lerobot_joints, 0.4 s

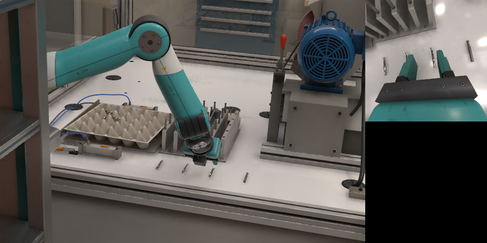R joints 72 59 102 -45 -2 117, 559 -513 50, 75 -3 -66, -4 -100 0, 46. Torso joints 744. Camera -1019 -806 756, 91 21 -35, 24 -97 5
{"j1.pos": 72.3, "j2.pos": 58.8, "j3.pos": 102.3, "j4.pos": -45.3, "j5.pos": -1.5, "j6.pos": 117.2, "grip.pos": 49, "t1.pos": 744.3}

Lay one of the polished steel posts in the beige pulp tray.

{"j1.pos": 71.4, "j2.pos": 60.8, "j3.pos": 98.9, "j4.pos": -45.3, "j5.pos": -0.7, "j6.pos": 118.3, "grip.pos": 38, "t1.pos": 744.2}
